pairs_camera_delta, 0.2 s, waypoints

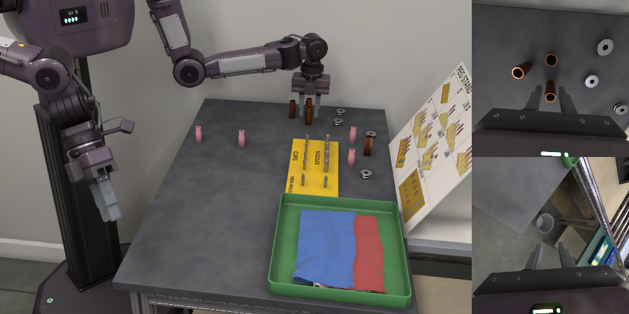R -231 105 1006, 33 94 7, 52 -12 -84, 31. L 223 -137 1668, 0 86 51, 98 9 -16, 34. Base. Camera 1604, -1 -86 -51

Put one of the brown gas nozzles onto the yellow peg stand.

R: position x=+0 y=+0 z=+0 rotation rx=+0.1 ry=+0.0 rz=-0.1 | L: position x=+0 y=+0 z=+0 grip=-4
